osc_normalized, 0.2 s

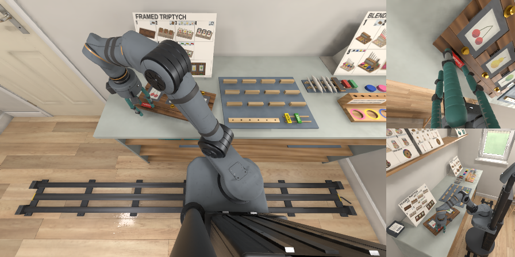R 394 427 41, 9 -6 -99, 96 -26 10, 65. Base. Camera 4 170 564, 47 1 -89, 3 -100 0

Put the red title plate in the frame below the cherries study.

[0.000, -0.001, -0.035, 0.000, 0.000, 0.000, 0.06, 0.000, 0.000, 0.000]
